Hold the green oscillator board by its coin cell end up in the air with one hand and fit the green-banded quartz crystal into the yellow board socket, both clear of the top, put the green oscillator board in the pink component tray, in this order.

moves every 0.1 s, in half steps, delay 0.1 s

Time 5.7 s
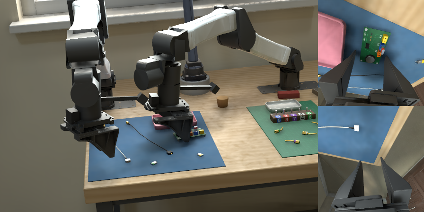C522 R460639518488599494560502420044 L501650563486599491527495404068

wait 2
L482500497497498508500
L480500501499500510500
L478500500
L478500500497500512500
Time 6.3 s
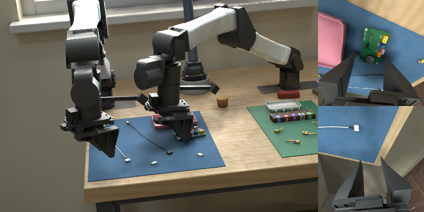C522 R460639518488599494560502420044 L500650563486599491527495404068

hold
hold
hold
L471490494497502512500
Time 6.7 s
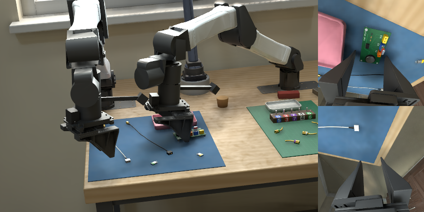C522 R460639518488599494560502420044 L500650563485598490527494404068

L465482490495506516500
L461478489
L461478489493506519500
L467482490
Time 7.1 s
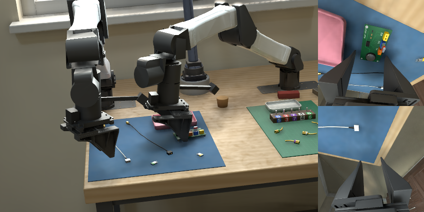C522 R460639518488599494560502420044 L498648562481598489527494404068

hold
hold
hold
L500514504502504496500
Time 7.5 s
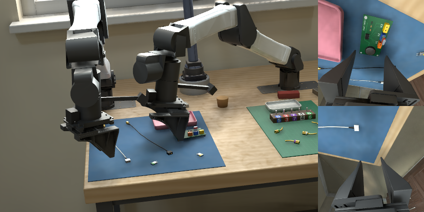C522 R460639518488599494560502420044 L497647561479597488527494404068

L513530507503504490500
L517536509505502486500
L519538509
L521540511507502483500
L521538513
L521534513507502485500
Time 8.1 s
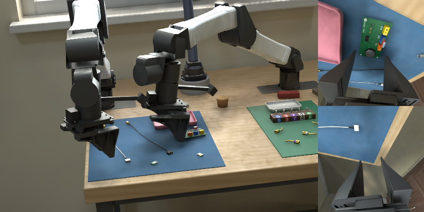C522 R460639518488599494560502420044 L498650561482598489527494404068

L519528511505502486500
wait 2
L517528509505502488460
L517528509505502488460
L517528509505502488460
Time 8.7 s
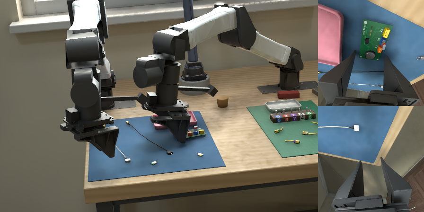C522 R460639518488599494560502420044 L498650562482598490527495404046

L515528507503502488460
L515526507503502488490
L513526507503502490490
L513526507503502490490
hold
hold
L515528507
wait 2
R496500496498500504500 L511494507504500496500
R499490492494502504500 L509462507502496502500
R499486492492502505500 L511438511504494506500
R499484492 L515420513507492510500
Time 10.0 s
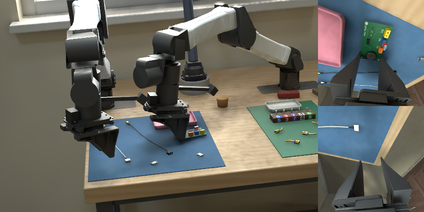C522 R460639518488599493560502420044 L500649562484598490527495404045

L519414517515486515500
R499486492 L523416518524480520500
R508486495 L523414508528474530500
R516488501 L516416501531470536500
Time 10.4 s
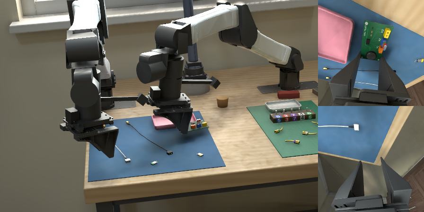C522 R460639518487599493559502420044 L502644564480598497532504405045

R526490504492502503500 L512416499533470540500
R539492509 L506418504535470542500
R547492515492502501500 L505416512539472541500
R555486512 L505412516539472541500
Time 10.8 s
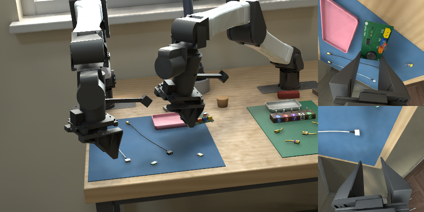C522 R464641520487599495560504420044 L506639562466594508543523413045

R557484512 L507408518539472541500
R557484510 L509404517539472543500
R557486512 L511406519539472543500
R557490512 L514412521541474543500
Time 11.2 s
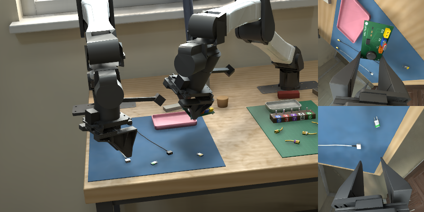C522 R472642523487599494560503420044 L508631562451585517549543424045

R557490512 L511418517541474543500
R557490512 L507422514541476543500
R557488512 L505422510539476545500
R555488510488504499500 L505420510537476545500
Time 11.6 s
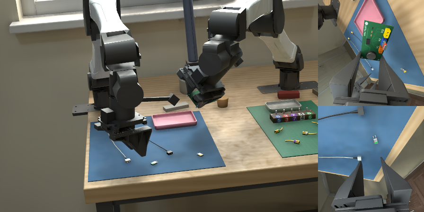C522 R480643526487599494560503420044 L512625563436573525549564440045

R551486510 L507416510537476547500
R545486509 L507414508533478546500
R536484505 L504416504529482544500
R530484502 L500426504521486539500
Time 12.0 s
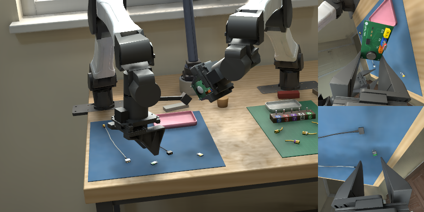C522 R487644529487599494560503420044 L514619564423557529544580458045

L498438504514490529500
R512482497
R506482496490504501500
hold
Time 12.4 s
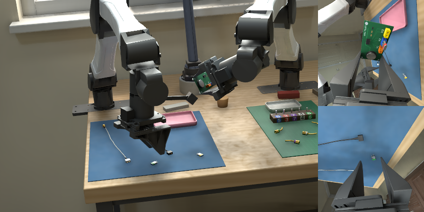C522 R489645529488599493560502420044 L515616564418549529538586465045

R504484496492502501483
R502500496496494498500
R498518496502486498500
R494532494504480498500
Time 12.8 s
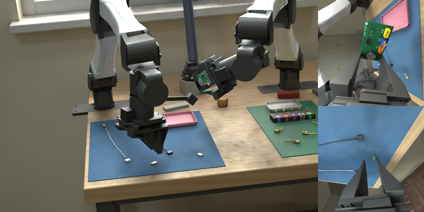C522 R489645529487599493560502420027 L514615564417548529538586466045

R490542495506476498500
R490548495506478500500
R488550497
R488546499
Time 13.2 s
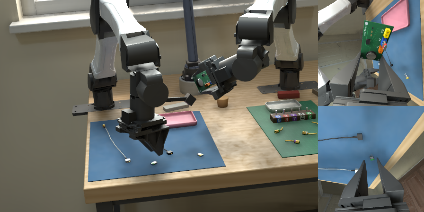C522 R488647528488599491566501425027 L514615564417548529538586466045

R490538503
hold
hold
R494528502
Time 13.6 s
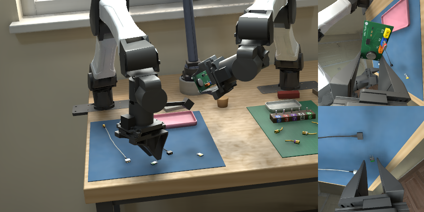C522 R488649527488599492568502427027 L514615564417548529538586466045

R494530502506498498500
R492532503506496498500
R492536503
R490536501
R490538501506496498500
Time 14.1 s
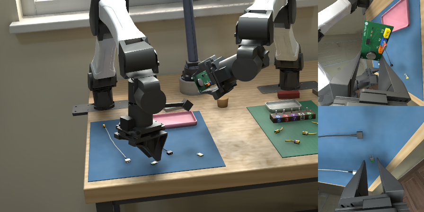C522 R487649527489599491569502427027 L514615564417548529538586466045

R490538501
R490542503
R487554509512496501500
R485566517514498503500
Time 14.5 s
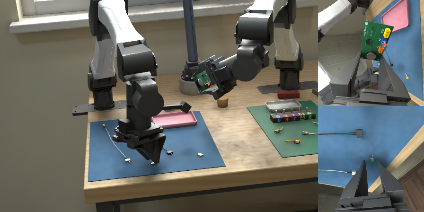C522 R486651527489599491569501428027 L514615564417548529538586466045

R487566519516498505500
hold
hold
R489558519514498505497
hold
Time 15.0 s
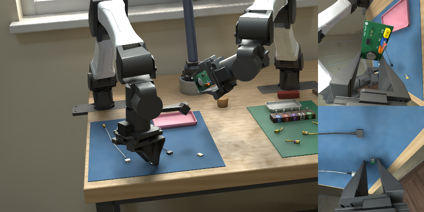C522 R486652527489599492569502428027 L514615564417548529538586466045

hold
hold
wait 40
R489558519514498505497
R489558519514498505496
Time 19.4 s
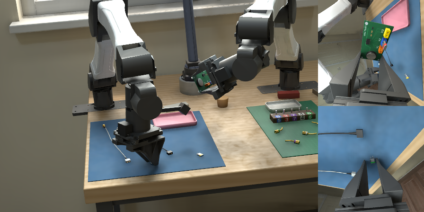C522 R486652527489599492570502428022 L514615564417548529538586466045

hold
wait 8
R489558519512500505497
R489558519512500505496
hold
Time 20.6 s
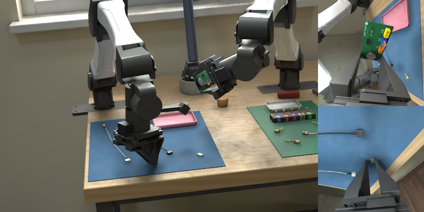C522 R486652527490599492570502428018 L514615564417548529538586466045

R489558517512500505497
hold
R489558517512500505497
hold
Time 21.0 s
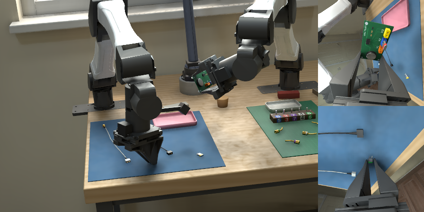C522 R486652527490599492570502428012 L514615564417548529538586466045

R489558517512500505497
L498470504
hold
hold
R497520518508498501497
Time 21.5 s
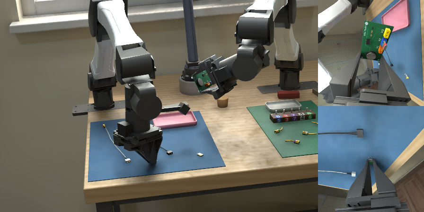C522 R486652527490599492570502428010 L514615564417548529538586466045

R505486518504494498500 L498470504499500508500
R509468511500492496500
R511454507494490494500
R507440514492484495500
R506426524490478495500
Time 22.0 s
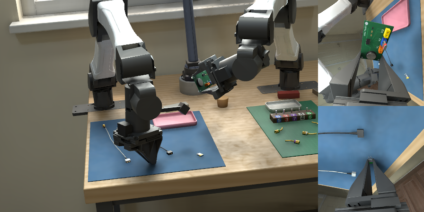C522 R486651527490599492571502429010 L514615564417548529538586466045

R503420540486468495500
R500424558486458495500
R497434566486448499500
R493444565482444503500
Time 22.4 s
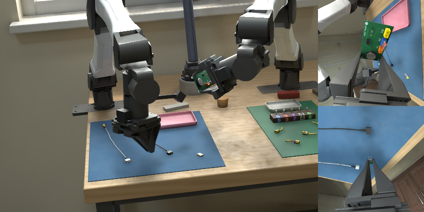C522 R485643532492599487578498437010 L514615564417548529537586466045

R494448559480440503500
R494450559478440502500
R494448559476438502500
R492446559476438502500
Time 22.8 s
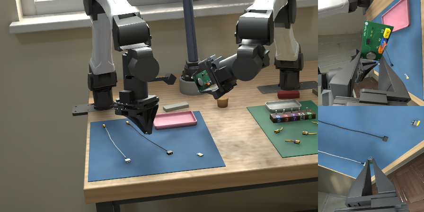C522 R484636542495598480591496458010 L514615564417548529537586466045

R491450567480438503500
R489454573484438505500
R489458575484438507500
R491458573482438507500
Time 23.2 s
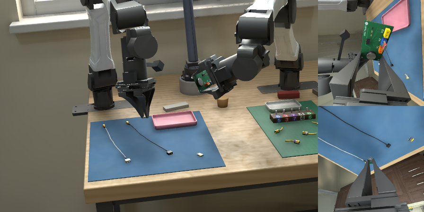C522 R482630552500596472598495482010 L514615564417548529537586466045

R497450564478440506500
R508442552474440504500
R525446536472440504500
R542460527474440506500
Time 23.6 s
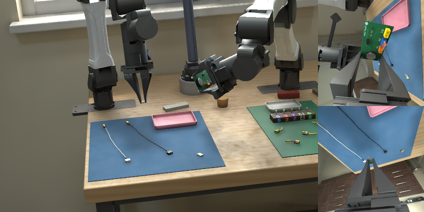C522 R482623562506593464600496508010 L514615564417548529537586466045

R558472526478442508500
R570476525479444512500
R580470522479446510500
R590458520474446508500
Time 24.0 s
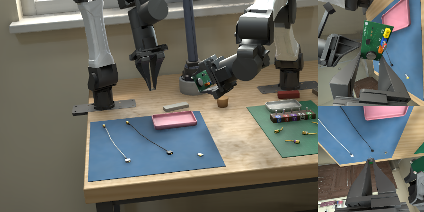C522 R491618567515590460594500534010 L514615564417548529537586466045

R597446513472448506500
R603438507470450502500
R605442507470450504500
R605450509470450504500
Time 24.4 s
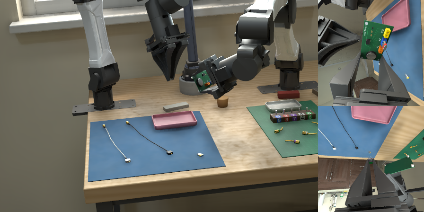C522 R504612572525586456582506557010 L514615564417548529537586466045

R605452509472450504500
R605454507472452502500
R600464501474456502500
R592478495476462502500
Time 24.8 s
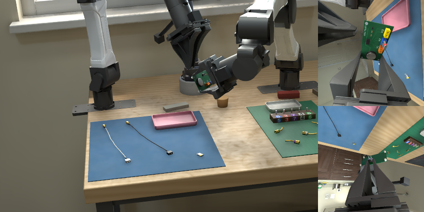C522 R518607575534583455567513573010 L514615564417548529537586466045

R575494489480470501500
R559502482482478501500
R546502477
R538496475486490497500
